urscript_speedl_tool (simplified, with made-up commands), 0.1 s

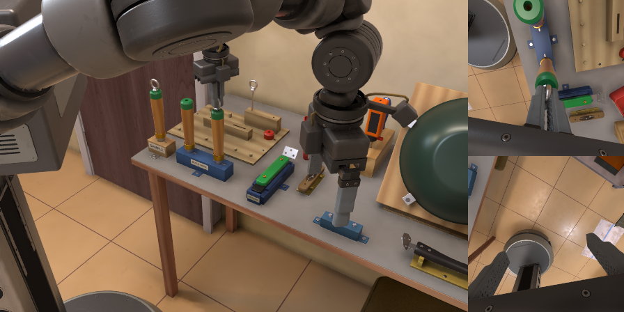R 136 401 493, 0 100 0, 14 0 -99, 110. L -46 537 1035, 0 100 0, 85 0 53, 6. Base. Camera 771, 0 57 82, 100 0 0

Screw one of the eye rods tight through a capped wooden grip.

right: speedl(in_tool([0.000, 0.000, 0.000, 0.00, 0.00, 0.00]), a=5)
right: rq_move(0)
left: speedl(in_tool([0.000, 0.000, 0.000, 0.01, 0.00, 2.03]), a=5)
left: rq_move(255)
set_base([0.000, 0.000, 0.00])
